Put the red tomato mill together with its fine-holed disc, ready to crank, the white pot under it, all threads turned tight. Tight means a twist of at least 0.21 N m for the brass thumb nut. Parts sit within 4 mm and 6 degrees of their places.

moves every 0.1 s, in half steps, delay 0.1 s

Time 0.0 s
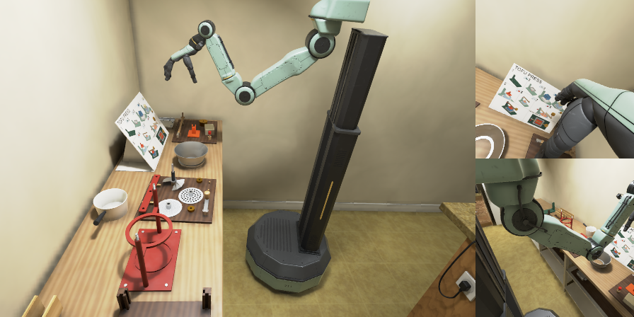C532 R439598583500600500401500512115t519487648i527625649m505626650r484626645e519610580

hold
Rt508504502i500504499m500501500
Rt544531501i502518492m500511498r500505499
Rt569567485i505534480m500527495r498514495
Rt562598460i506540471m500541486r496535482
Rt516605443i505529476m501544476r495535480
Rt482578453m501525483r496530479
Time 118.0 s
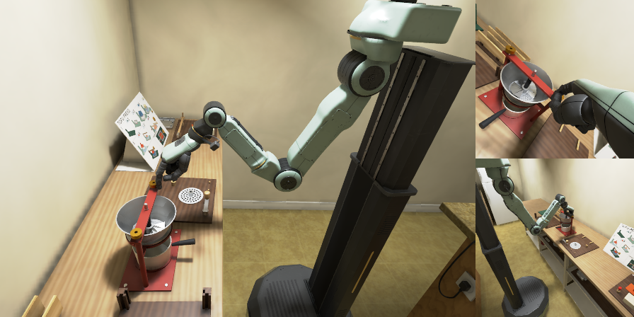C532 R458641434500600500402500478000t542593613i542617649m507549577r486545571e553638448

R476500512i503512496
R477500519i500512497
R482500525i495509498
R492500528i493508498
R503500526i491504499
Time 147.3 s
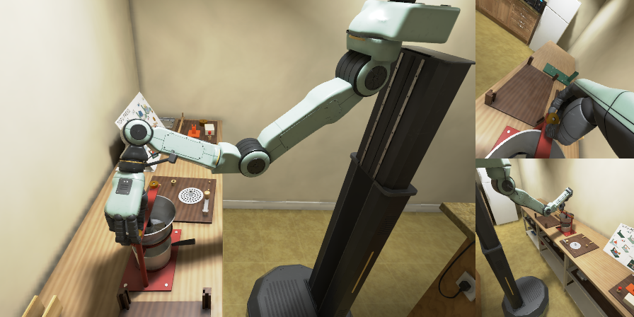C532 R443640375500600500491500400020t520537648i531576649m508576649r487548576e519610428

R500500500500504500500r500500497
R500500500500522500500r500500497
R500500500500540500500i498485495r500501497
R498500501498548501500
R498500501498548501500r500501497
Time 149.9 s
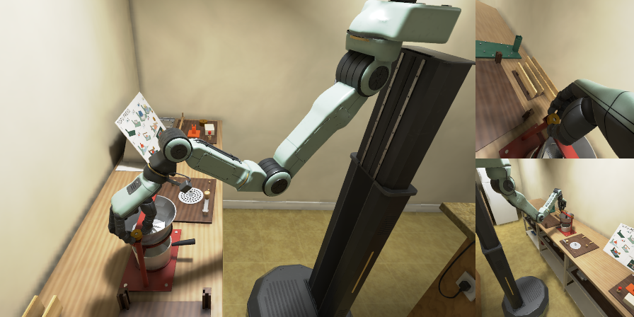C532 R444640375500600500413500450018t518538648i532574649m507576650r487552568e537625424

Rt499500500i500501500m500501500
Rt500500499m500501500
R497496505i499501500m500502500
R498480504t499496499i499504500m500505500r500500501
R497460505500498500500t501491500i499508500m500508500r500498505
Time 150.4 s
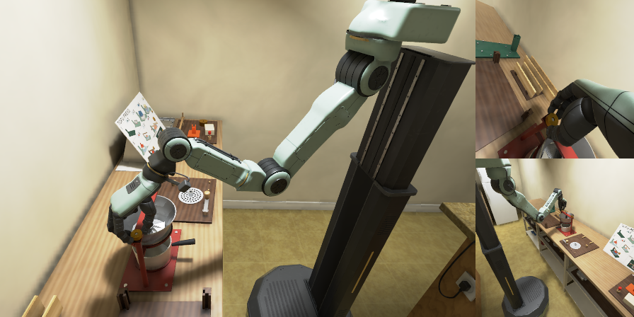C532 R443640375500600500413500451024t516535648i532578650m507578650r487552568e536624424

R492446522500488500500t502488501i499513500m500510500r500499506
R486442540500478500500t503489501m501510500r500499506
R480448558500472500500i499506500m501506500r500499506
R477462570500468497500r500498505
R478478577499466498500r500499504
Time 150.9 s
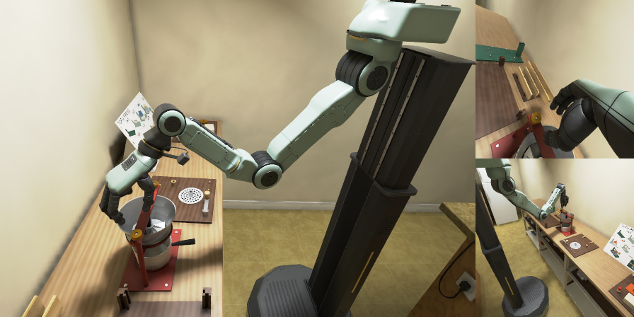C532 R440626385500600500423500437050t519522649i531591650m508591650r487549576e526617430

R481488580500466500500
R482494582500466500500
R482494582500468500500
R489498584500468500500
R497500582502466499500
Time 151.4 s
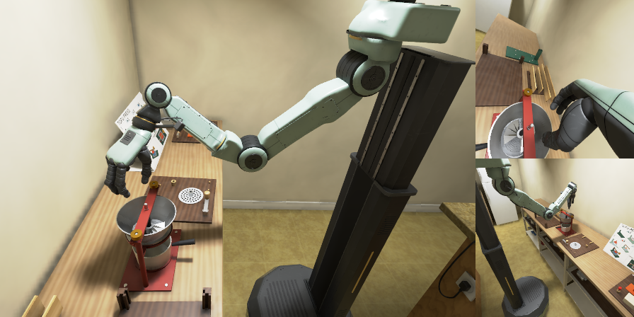C532 R435623408499600500447500415051t519521649i530591650m508591650r487549579e518612444

R512506581502466499500
R522514575500468500500
R527528561500474500500
R523540543500480497500
R512540524
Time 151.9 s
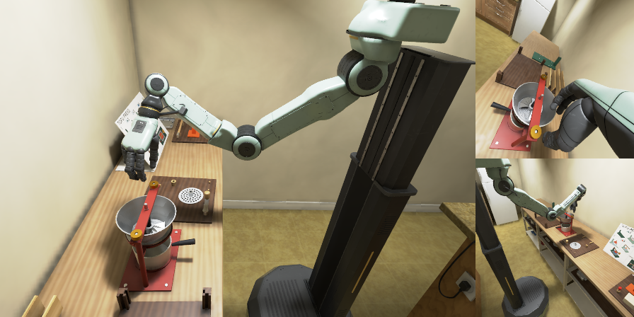C532 R439628428499600500474500403051t519521649i530591650m508591650r487549579e518611454

R504534507502498499500
R501520502
hold
hold
hold
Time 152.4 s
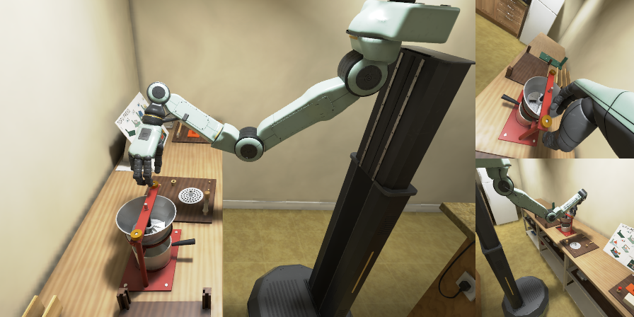C532 R440634430500600500477500403051t519521649i530591650m508591650r487549579e520613455

hold
R500516497500498500500t501504500i500497500m500496500
R503532497t501505500i500495500m500495500
R505534496500498500500t500505500m500495500
R505526496t500505500i500495500m500495500
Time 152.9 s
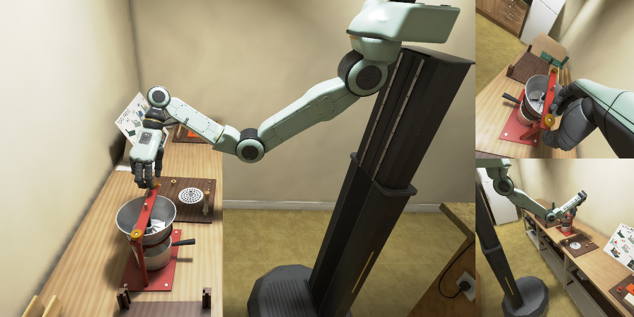C532 R441639429500600500478500402042t520525649i530586650m508587650r487549579e521615454

R503516497t500504500i500495500m500495500
Rt500504500i500495500m500495500
Rt500504500i500495500m500495500
Rt500504500i500495500m500495500
Rt500504500i500495500m500495500
